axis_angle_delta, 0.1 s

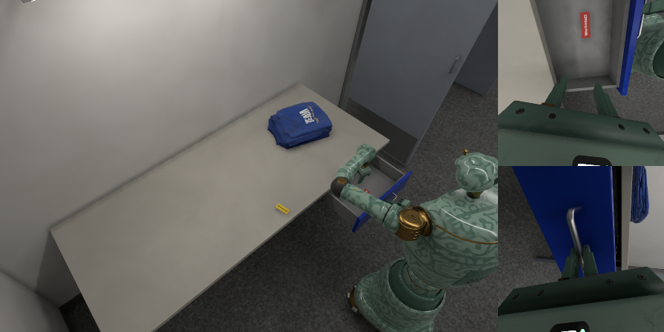R 415 -16 715, 83 38 -41, 37 18 91, 10. L 524 172 886, -1 -1 -100, -99 -10 1, 49. Base. Camera -384 996 2342, 62 -15 -77, -26 -96 -3

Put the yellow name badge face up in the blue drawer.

right position: -0.2 0.1 0.0; rotation: 0.12 0.98 0.16 0.2; gripper: 0.0
left position: -0.3 4.6 0.3; rotation: 0.08 0.02 -1.00 6.5; gripper: 5.2
base: 0.0 0.0 0.0
